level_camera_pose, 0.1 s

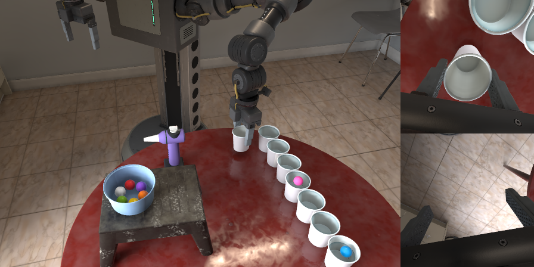R -381 436 987, 0 100 0, 85 0 -52, 110. L 134 659 779, 0 100 0, 42 1 -91, 59. Camera 734, 0 64 77, 100 0 0
R405609497500600500585500448110 L534665445500600500542501409059

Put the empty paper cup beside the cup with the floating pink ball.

L538660432500600500528501404057
